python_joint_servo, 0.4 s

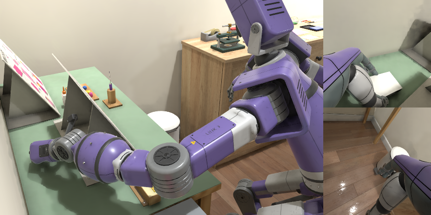R joints -19 41 62 144 69 -86 8, 251 -387 738, -27 1 -96, 96 0 -27, 96, tips 15 -12 123, 21 106 124, 4 106 125, -13 107 122. L joints 99 63 -66 74 83 -27 58, 711 371 800, 42 -63 -65, -83 -56 0, 32, tips 15 -13 124, 15 -77 125, 6 -44 65, -10 -41 57. Torso joints 243. Base. Camera 34 949 1385, 38 -80 -47, -90 -43 -1
right.servo_j([-0.333, 0.710, 1.077, 2.513, 1.198, -1.495, 0.139])
right.gripper.move(0.096)
right.move_thumb(0.015, -0.012, 0.123)
right.move_index(0.021, 0.106, 0.124)
right.move_middle(0.004, 0.106, 0.125)
right.move_ring(-0.013, 0.107, 0.122)
left.servo_j([1.733, 1.105, -1.150, 1.299, 1.450, -0.474, 1.004])
left.gripper.move(0.032)
left.move_thumb(0.015, -0.013, 0.124)
left.move_index(0.015, -0.077, 0.125)
left.move_middle(0.006, -0.044, 0.065)
left.move_ring(-0.010, -0.041, 0.057)
torso.move(0.243)
base.move(0.000, 0.000, 0.000)

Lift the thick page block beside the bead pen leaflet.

left.servo_j([1.672, 1.270, -1.129, 1.441, 1.457, -0.439, 1.066])
left.gripper.move(0.017)
left.move_thumb(0.016, -0.034, 0.121)
left.move_index(0.017, -0.057, 0.121)
left.move_middle(0.006, -0.045, 0.063)
left.move_ring(-0.010, -0.043, 0.056)
